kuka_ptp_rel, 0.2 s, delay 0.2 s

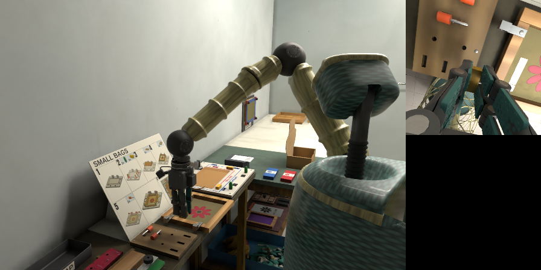R joints 146 5 53 113 -37 -55 53, 533 139 84, -1 0 -100, 31 -95 0, 15. Torso joints 461. Camera -181 784 595, 67 -70 -25, -72 -69 -1

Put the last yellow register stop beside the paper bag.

PTP_REL {A1 -0.46, A2 3.47, A3 -2.55, A4 -0.07, A5 -1.75, A6 -0.98, A7 -3.08}
GRIP(0.3)
